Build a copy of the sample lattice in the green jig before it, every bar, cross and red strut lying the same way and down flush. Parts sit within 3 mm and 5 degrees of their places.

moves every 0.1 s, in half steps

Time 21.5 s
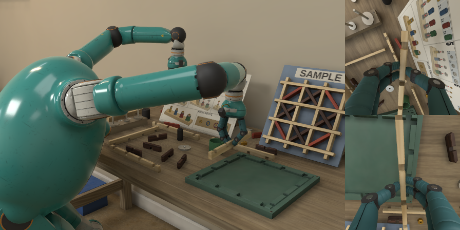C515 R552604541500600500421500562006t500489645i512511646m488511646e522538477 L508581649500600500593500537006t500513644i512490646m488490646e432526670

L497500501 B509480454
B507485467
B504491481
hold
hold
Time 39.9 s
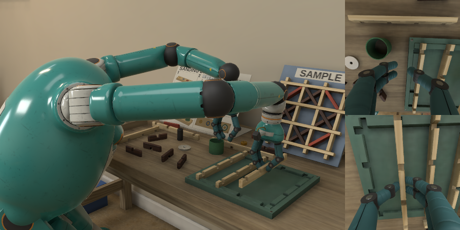C515 R573613514496600502427496568006t500488645i512511646m488511646e525546458 L548607565500600500572500430021t500519645i512482647m488481647e499540620

hold
R498518499504504500500
R498534499511506500500
R499534497
R501522498
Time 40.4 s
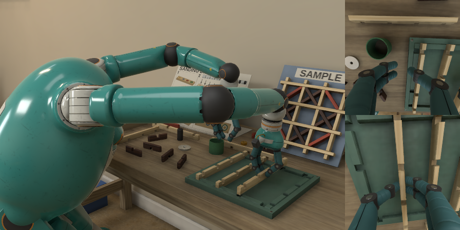C515 R572618514496600507429492570006t500488645i512511646m488511646e524549456 L548607565499600500572500430021t500519645i512482647m488481647e499540620

R498514499
R496506498
R498508499497500503500
R500510500496500505500
hold
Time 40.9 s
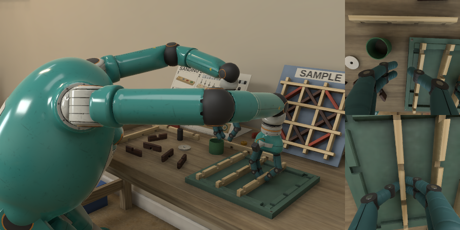C515 R572621514494600506429492570006t500488645i512511646m488511646e525551457 L548607565499600500572500430021t500519645i512482647m488481647e499540620

R500502500
hold
hold
R502500501t500517492i500484492m500484492 L488498530500490500500
R503500499t500506498i500494498m500494498 L476496564500478500500
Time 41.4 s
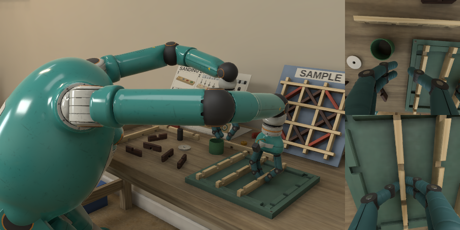C515 R572621514494600506429492570006t500488645i512511646m488511646e525551457 L547607569500600500575500434021t500519645i512482647m488482647e498539623

R502500501t500499500i500501500m500501500 L468494589500472500500
Rt500498500i500502500m500502500 L464492600500468500500
Rt500497500i500503500m500503500 L461492605500466500500e440482583
R500494500t500501500i500499500m500499500 L461492605500466500500e437482576
R500468500t500496500i500505500m500504500 L462492603500466500500e431490573
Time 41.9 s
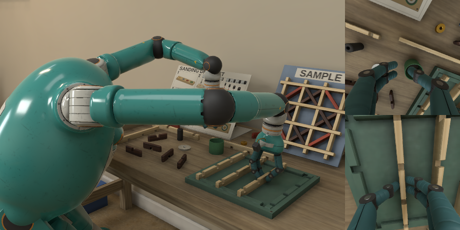C515 R572620514494600505429492570011t500485645i512513647m488514647e525551457 L536605597501600500592499461021t500519645i512482647m488482647e483535645

R498444504500498500500t500496500i500506500m500505500 L459492604499466502500e430494566
R489442521500488500500t500495500 L459490604499466502500e426492560
R478460538500478500500 L461492605502466501500
R471474549501470498500t500498500e502482520 L461494605502466501500
R471484549499466497500m500501500e502484522 L461494605500466500500
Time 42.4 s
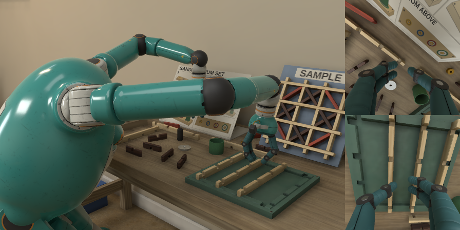C515 R567608522495600505417493555022t500480645i512519647m488519647e525545460 L525602626501600500600499492021t500519645i512482647m488482647e462534661

R471492549499464497500e503490525 L460492603500466500500
R471494549500464496500 L461492601502468501500
R471496551500464496500 L467492590502472501500
R471498549499464497500 L474494574500476500500
R471498549499464497500 L485496541500486500500
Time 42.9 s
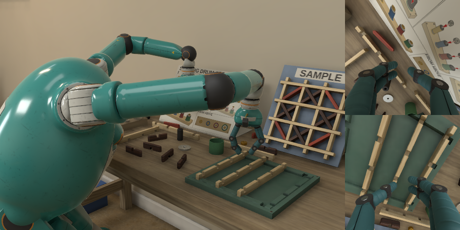C515 R559607536497600502403497524023t500480645i512520647m488519647e526543468 L516601649501600499598499519021t500519645i512482647m488482647e444534668

R471498551499466497500 L495500513
R471500549497466497500
R471500549497464497500
R471498551499464497500e501496539
R471498551500464500500e499490540
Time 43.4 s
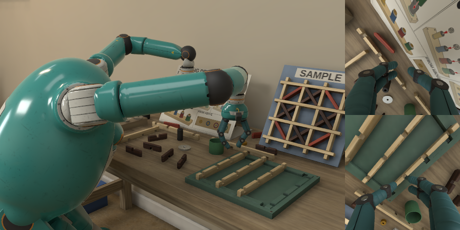C515 R551607550500600500400500490023t500480645i512520647m488519647e527543478 L516601650501600500598500519021t500519645i512482647m488482647e444535669

R470498548500464500500e499500539
R471498549500466500500e497500538
R470502546500466500500
R474498543500468500500
R485498526500482500500
